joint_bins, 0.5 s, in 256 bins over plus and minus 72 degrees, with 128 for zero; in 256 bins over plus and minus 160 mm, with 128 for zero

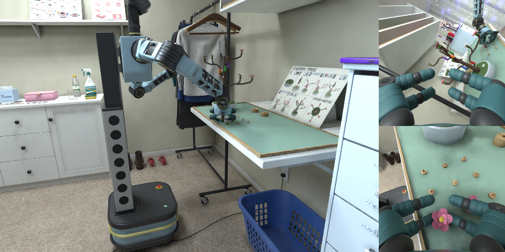R joints 73 82 -107 98 140 -38 1, 443 -308 840, 30 65 -70, 91 -41 0, 21, tips 19 -18 109, 19 19 109, -19 18 109, -19 -19 109. L joints -9 17 24 121 115 -74 -39, 422 200 1091, 42 -89 18, -32 -33 -89, 20, tips 19 18 109, 19 -18 109, -19 -19 109, -19 19 109. Torso joints 705. Base. Camera -69 -1425 1168, 27 92 -29, 96 -29 -3

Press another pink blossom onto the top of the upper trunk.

128 128 128 127 128 128 128 25 128 132 128 128 124 128 128 124 128 128 132 128 128 128 128 128 128 128 128 47 128 128 128 128 128 128 128 128 128 128 128 128 128 128 128 128
